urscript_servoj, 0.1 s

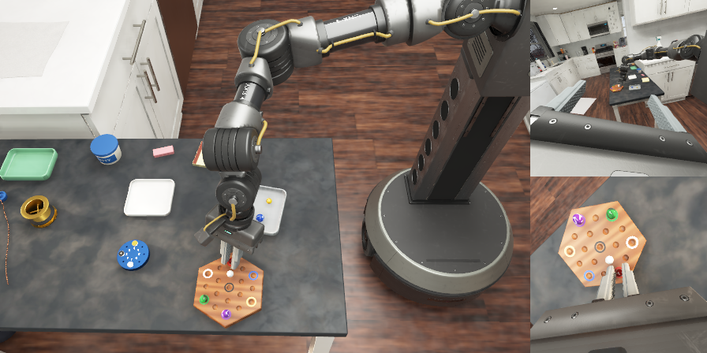R joints 22 80 -23 80 -68 -15 -74, 440 -710 31, 30 -15 -94, -45 -89 0, 12. L joints 65 34 -32 118 -52 21 -116, 459 36 413, -7 -99 -7, -91 10 -41, 110. Torso joints 712. Camera 799 -595 875, -56 -5 -83, -3 100 -4
servoj([0.3782, 1.3970, -0.4038, 1.3938, -1.1912, -0.2659, -1.2871]) # right
rq_move(227) # right
servoj([1.1320, 0.5919, -0.5547, 2.0537, -0.9054, 0.3674, -2.0333]) # left
rq_move(0) # left
set_torso([0.712])

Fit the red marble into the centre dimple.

servoj([0.3789, 1.4014, -0.4019, 1.4010, -1.1962, -0.2645, -1.2804]) # right
rq_move(255) # right
